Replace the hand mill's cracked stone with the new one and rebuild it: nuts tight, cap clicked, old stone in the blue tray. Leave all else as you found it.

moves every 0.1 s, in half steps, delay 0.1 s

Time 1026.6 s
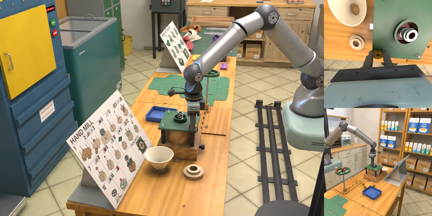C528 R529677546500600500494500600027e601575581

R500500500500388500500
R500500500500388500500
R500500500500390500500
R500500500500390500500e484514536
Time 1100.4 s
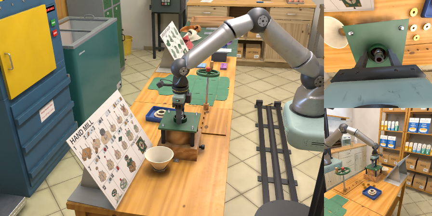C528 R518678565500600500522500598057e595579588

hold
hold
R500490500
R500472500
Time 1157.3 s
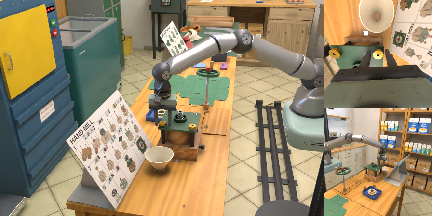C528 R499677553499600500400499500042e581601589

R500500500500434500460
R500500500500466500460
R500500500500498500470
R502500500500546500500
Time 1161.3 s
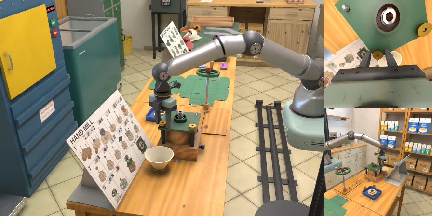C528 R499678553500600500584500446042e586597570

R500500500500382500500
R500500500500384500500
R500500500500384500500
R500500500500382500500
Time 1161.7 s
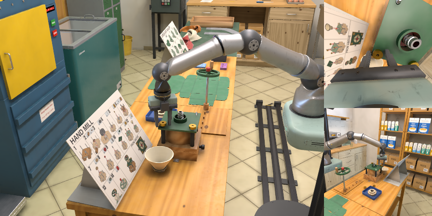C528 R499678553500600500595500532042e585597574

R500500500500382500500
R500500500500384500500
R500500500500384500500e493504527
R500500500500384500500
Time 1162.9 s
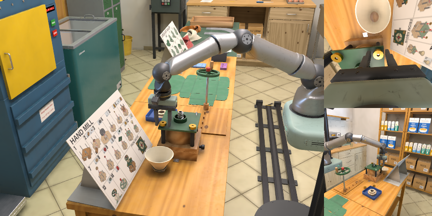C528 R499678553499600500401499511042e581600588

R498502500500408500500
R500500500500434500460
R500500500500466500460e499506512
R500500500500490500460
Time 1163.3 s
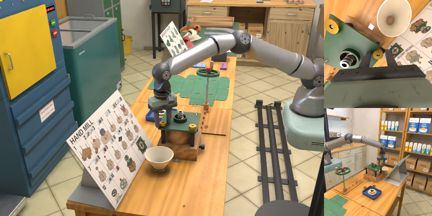C528 R499677553500600500412500452042e580602591

hold
hold
R502500498500500500473
R502500498500508500500
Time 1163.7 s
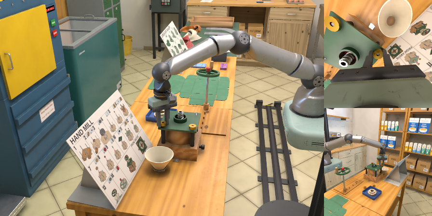C528 R499678553500600500413499450027e579602592

R502500498500548500500
R502500498500590500500
R502500498500608500500
R502500498500612500500
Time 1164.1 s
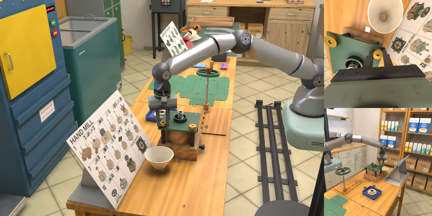C528 R499678553499600500400499494027e580601590

R500500498500614500500
R500500498500614500500
R500500500500612500500
R500500500500610500500
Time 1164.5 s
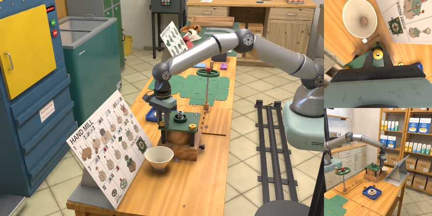C528 R499678553499600500430499572027e581599586

R500500500500612500500
R500500500500612500500
R500500500498612500500e503498488
R500500500498612500500
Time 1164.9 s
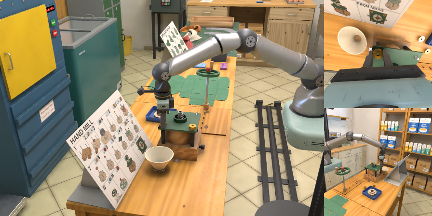C528 R499678553500600500508500600027e583598581

R500500500500612500500
R500500502500612500500
R500500502498612500500
R500500502500612500500
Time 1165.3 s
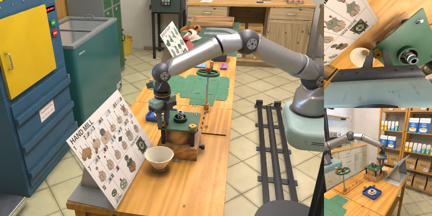C528 R499678553500600500581500559027e584597577

R500500502500612500500
R500500502500610500500
R502500502500610500500
R502500502500612500500
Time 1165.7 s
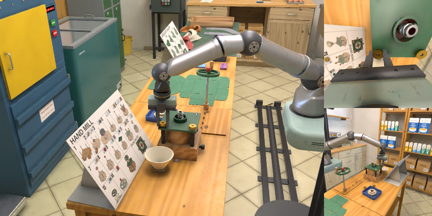C528 R499678553500600500598500478027e585597572

R502500502500612500500
R502500502500604500500
R502500502500564500500
R502500502500522500500
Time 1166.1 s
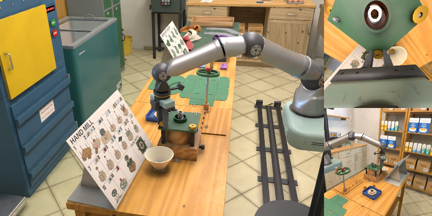C528 R499678553500600499553500415027e586598568

hold
hold
R504500502500498500515
hold
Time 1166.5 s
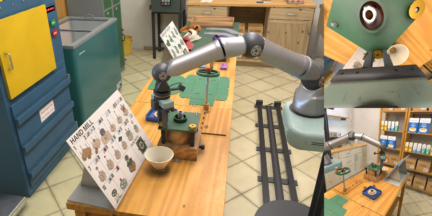C528 R499678553500600499549500413029e586598567

hold
R498500498500500500500
R500500498500492500500
R500500500500450500500
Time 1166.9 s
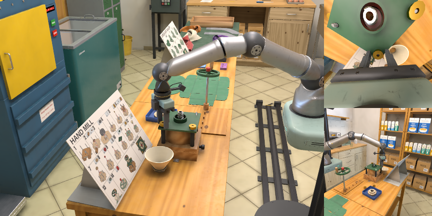C528 R499678553500600499550500414042e586597567

R500500502500406500500
R500500500500386500500
R500500498500382500500e493498527
R500500500500384500500
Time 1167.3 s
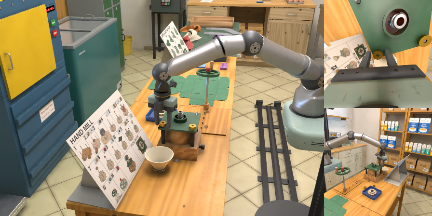C528 R499678553500600500594500467042e585597570

R500500502500384500500
R500500500500382500500
R500500500500382500500
R500502500500384500500
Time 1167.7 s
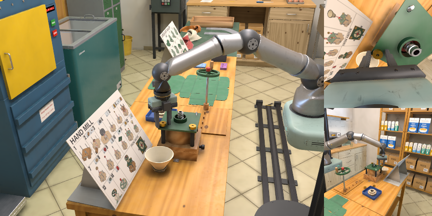C528 R499678553500600500585500553042e584597576

R500500498500384500500
R500500500500384500500
R500500500500382500500
R500500502500382500500
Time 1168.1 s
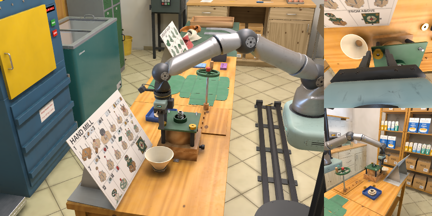C528 R499678553500600500512500599042e583598580

R500500500500384502500
R500502500500384502500
R500500500502382500500e493510525
R500500500502382500500
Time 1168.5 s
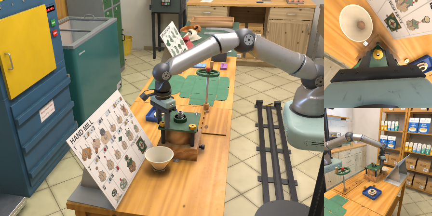C528 R499678553499600500429500571042e582598585

R500500500500384500500
R500500500500384500500
R500500500500388500500
R500500500500408500500
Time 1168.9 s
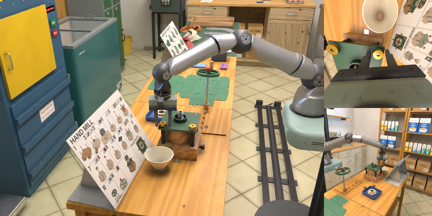C528 R499678553499600500401499489042e580601590

R500500500500434500460
R500500500500466500460
R500500500500490500464
hold
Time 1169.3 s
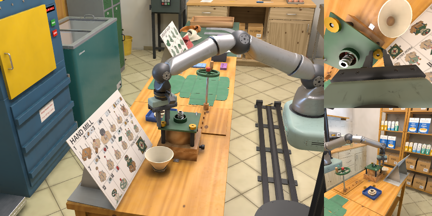C528 R499678553500600499413499450027e580602592

R500500500500508500500
R500500500500548500500
R500500500500590500500
R502500500500608500500
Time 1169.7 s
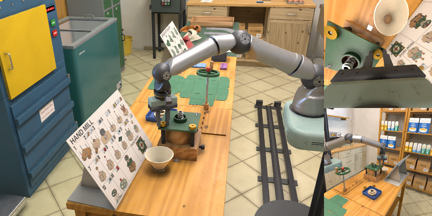C528 R499678553499600500404499473027e580602591

R502500500500612500500
R502500500500612500500
R502500500500612500500
R502500500500612500500e503496486
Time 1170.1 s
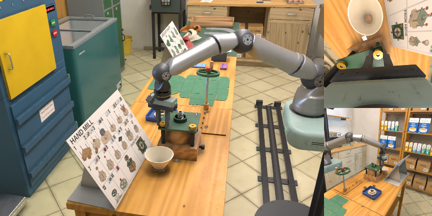C528 R499678553499600500417499555027e581599587

R502500500500612500500
R502500500498612500500
R502500500498612500500
R502500500498612500500
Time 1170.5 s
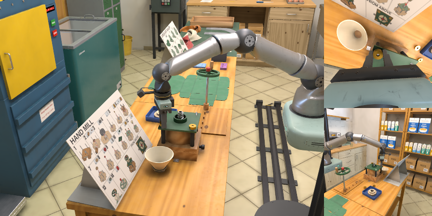C528 R499678553499600500487500599027e582598583

R502500500498612500500
R502500500498612500500
R502500500498612500500
R502500500498612500500
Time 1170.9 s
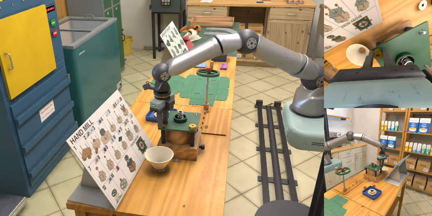C528 R499678553500600500567500575027e583597578

R502500500498610500500
R502500500500610500500
R502500500500612500500
R502500500500614500500
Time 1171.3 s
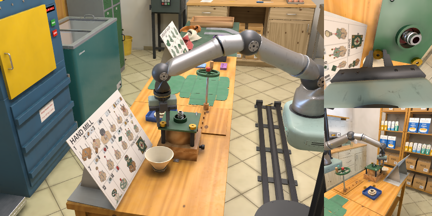C528 R499678553500600500600500499027e585597573

R502500500500612500500
R502500500500612500500
R502500500500604500500
R502500500500564500500e500500496
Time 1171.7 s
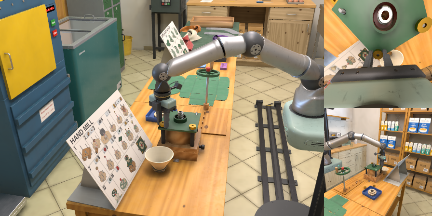C528 R499678553500600500565500424027e586597569

R502500500500522500500
hold
hold
R502500500500498500515
hold
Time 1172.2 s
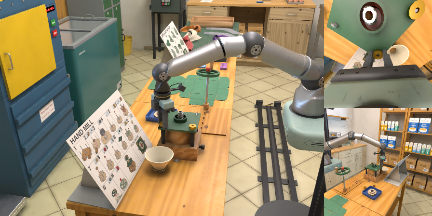C528 R499678553500600500549500413027e586598568

hold
hold
R498500500500492500500
R500500500500450500500
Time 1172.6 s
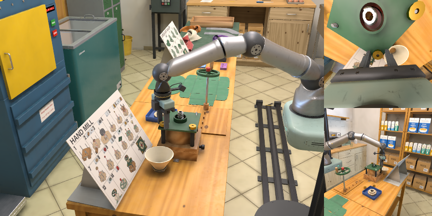C528 R499678553500600500550500413042e586597568

R500500502500406500500
R500500500500386500500
R500500500500384500500
R500500500500382500500
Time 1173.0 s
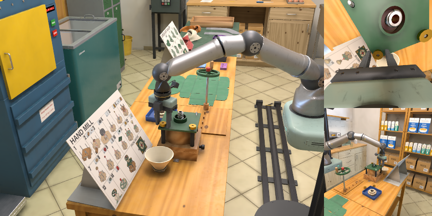C528 R499678553500600500590500456042e585597571

R500500500500386500500
R500500500500408500500
R500500500500436500460
R500500500500466500460
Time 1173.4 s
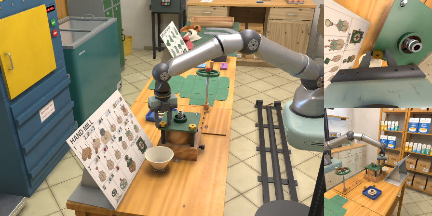C528 R499678553500600500593500536042e584597575

R502500500500488498472
hold
R502500500500508500500
R502500500500548498500
